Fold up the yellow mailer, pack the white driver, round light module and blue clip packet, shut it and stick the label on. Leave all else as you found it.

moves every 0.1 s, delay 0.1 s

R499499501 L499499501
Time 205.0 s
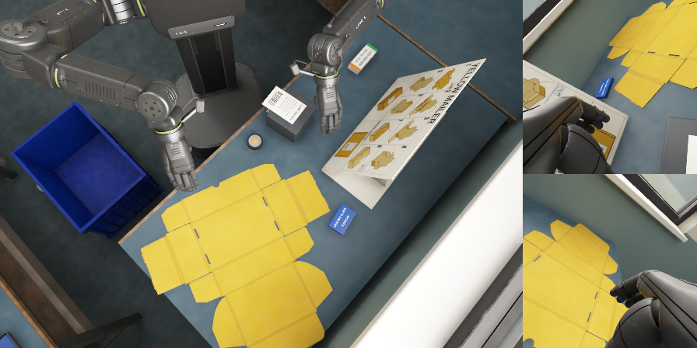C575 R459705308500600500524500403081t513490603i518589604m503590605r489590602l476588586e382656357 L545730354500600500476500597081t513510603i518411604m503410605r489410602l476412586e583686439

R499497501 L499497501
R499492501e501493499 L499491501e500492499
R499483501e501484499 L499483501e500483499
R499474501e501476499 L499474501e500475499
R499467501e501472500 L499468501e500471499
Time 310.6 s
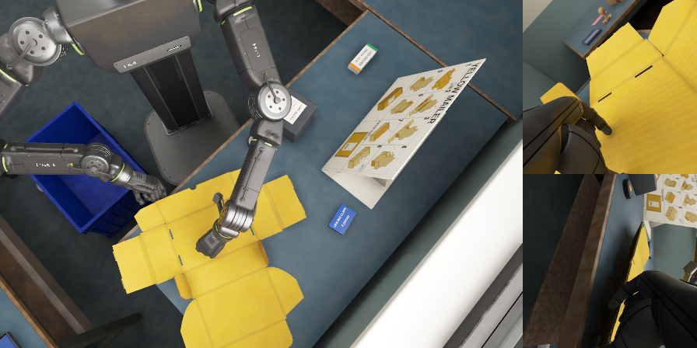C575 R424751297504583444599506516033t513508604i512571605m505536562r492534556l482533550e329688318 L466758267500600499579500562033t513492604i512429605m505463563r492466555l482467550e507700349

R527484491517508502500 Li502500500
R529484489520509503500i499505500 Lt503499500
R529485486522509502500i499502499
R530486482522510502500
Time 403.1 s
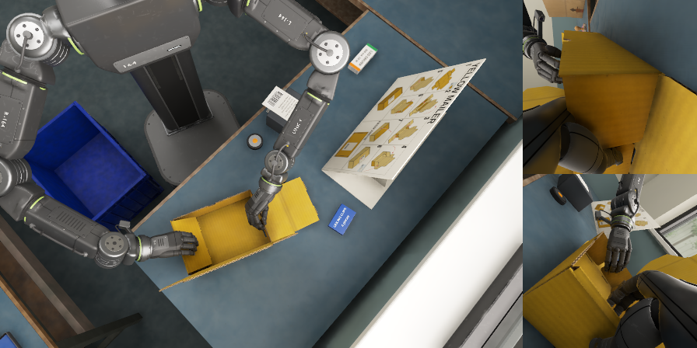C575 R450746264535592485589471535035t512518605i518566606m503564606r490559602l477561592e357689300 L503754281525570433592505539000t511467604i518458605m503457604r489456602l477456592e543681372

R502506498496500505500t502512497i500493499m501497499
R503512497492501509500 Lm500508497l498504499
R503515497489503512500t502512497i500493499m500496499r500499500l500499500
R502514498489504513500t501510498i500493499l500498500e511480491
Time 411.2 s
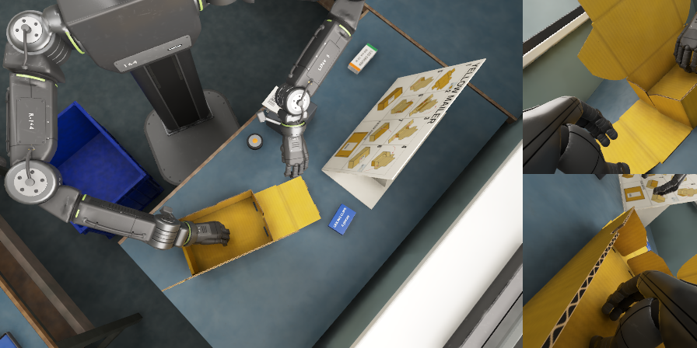C575 R469758271510597477595498532027t513520604i518558605m504559606r490560602l477561592e380684294 L520732317490598484476513596028t512481605i517440605m503440606r490440602l476438592e555663406

Rt499498501 L517506507505482514500
L517507506505482514500
Ri501506501 L517511507505483512500
L521526508504487509500
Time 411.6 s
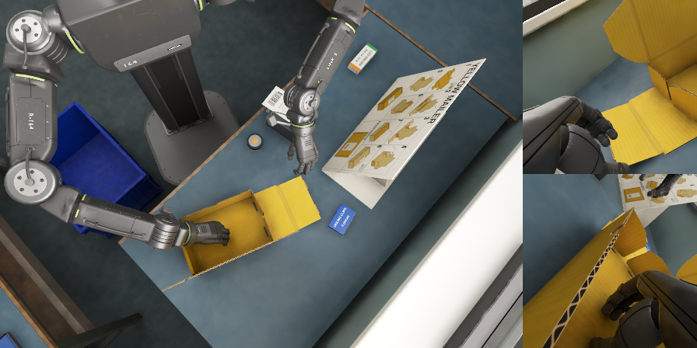C575 R469758271510597477595497532028t513519605i518558605m504559606r490560602l477561592e380684294 L526735320477596487454501589028t512481605i517440605m503440606r490440602l476438592e555664409

Ri502507501 L524538510
L519534508
L510520505
hold
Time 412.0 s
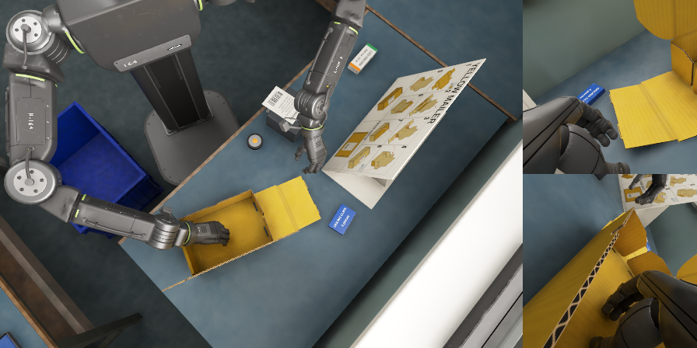C575 R469758271510597477595498532027t513519605i518558605m504559606r490560602l477561592e380684294 L533745323470595488445493583028t512481605i517440605m503440606r490440602l476438592e555667411

Rt499498500i501507501
hold
Ri501508501
Lt504498500i500497500m500499500
Rt500498500i502508501 Lt524487498i501481500m500490502r500495501
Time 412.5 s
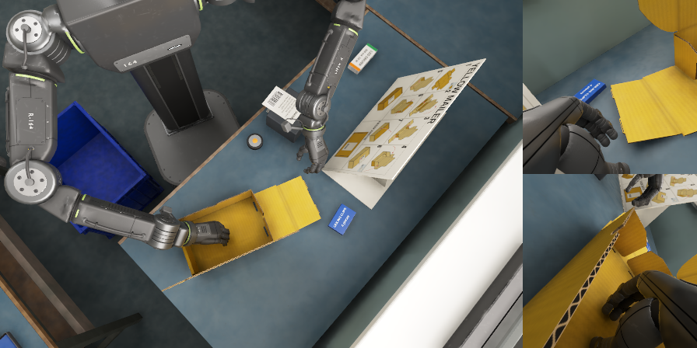C575 R468758271510597477595498532028t512519605i517559605m504559606r490560602l477561592e380684294 L534746323471595488445494583028t512481605i517440605m503440606r490440602l476438592e555668411

Lt541470487i503462493m500465501r499485502l498492499
Lt540455473i504448479m500450493r497458495l494479495
Ri502508501 Lt518448463i504460479m500448482r496448483l491467487
Lt495456466i502480487r497457479l493472485
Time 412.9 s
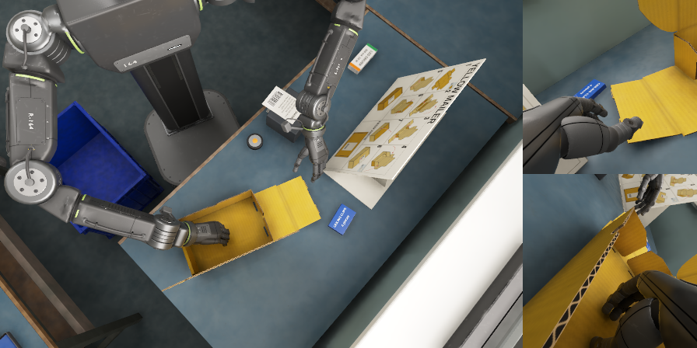C575 R468758271510597477595498532028t513519604i518559605m504559606r490560602l477561592e380684294 L534746323471595488445494583038t557447589i521395595m503400605r488412603l473424590e555668411

Lt490475480i501492493l496482487
Ri502509502 Lt496492493i501498498m500497498
Lt499504506i501505504m500517511r500506505l500499499
Lt493510512i502512510m501565511r502542518l502516509
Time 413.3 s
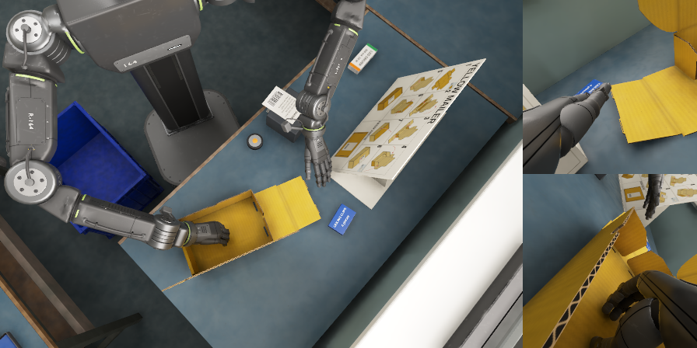C575 R468758271510597477595498532028t513519604i518559605m504559606r490560602l477561592e380684294 L534746323471595488445494583023t551415563i522382585m503377591r486380584l467400575e555668411

Lt484514514i502522515m501587478r505580500l509553508
Lt479514511m501567454r506578461l514566480
Ri501509501 Lt484510505m500528452r504547451l511549461
Rt499500500 Lt490505502i500506503l507518463
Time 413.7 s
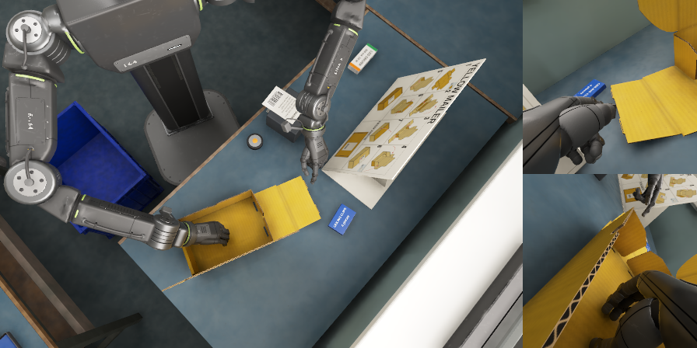C575 R468758271510597477595497532029t512518605i518559605m504559606r490560602l477561592e380684295 L534746323471595488445494583000t533430579i525403600m504466568r491467573l477463574e555668411

Rt500500499 Lt497502500m500500492
R498507501 Lt499502500r500499495l500499495
Rt500501500i502509501 L501506500r500499496
L502518499
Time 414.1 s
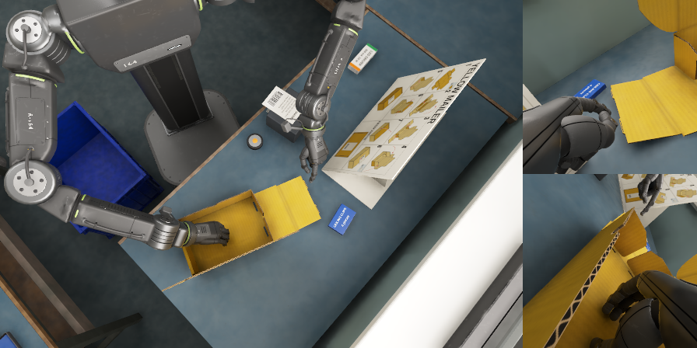C575 R468758271510597477595497532029t512518604i517559605m504559606r490560602l477561592e380684295 L534746323471595488445494583000t528433579i524407602m504466554r492469551l481469546e555668411

L501530499500499499500
L500536499
L496532498
L491521496
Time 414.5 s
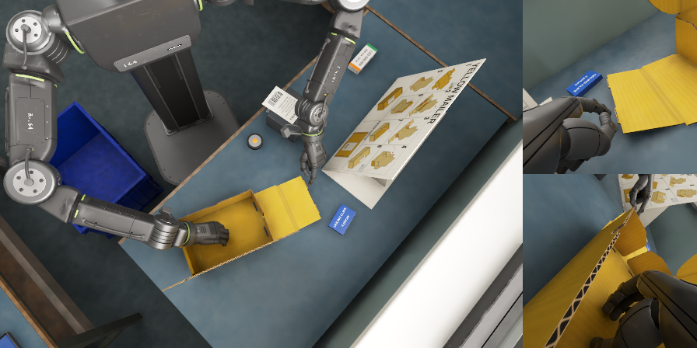C575 R468758271510597477595497532028t512519604i518560605m504559606r490560602l477561592e380684295 L534756323471595488444494583000t527434579i524407602m504466554r492468549l481468546e555671408

Rt501500501i502509502 L487508494
L487498495
L489491496
Rt501501500 L490485496i502502501
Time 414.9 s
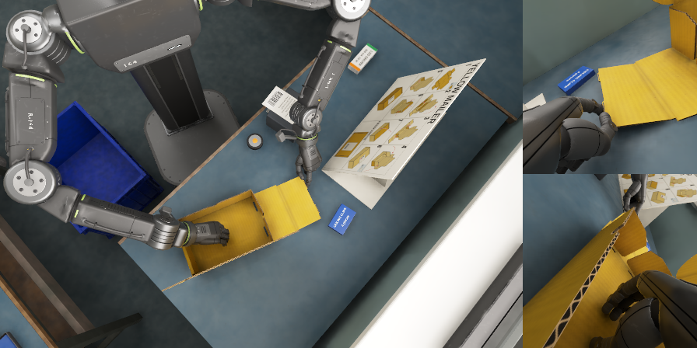C575 R468758271510597477595498532028t512519605i518559606m504559606r490560602l477561592e380684294 L531759321472595487443494582000t527434579i522406601m504466554r492468549l481468546e554675404

L489482495
Rt501501499 L486481494
L481483492501501500500i503503501
L478487491
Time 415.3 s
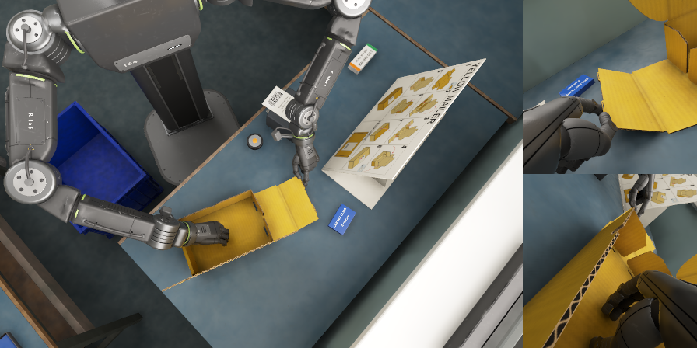C575 R468758271510597477595498532028t513519605i518559606m504559606r490560602l477561592e380684294 L528753320472595487443495582000t527434579i522406601m504466554r492468549l481468546e554673404

Ri502510501 L476495490i504504501
Rt499500500 L475504489
L476514490t500503504
L479524491t500504507i505503501
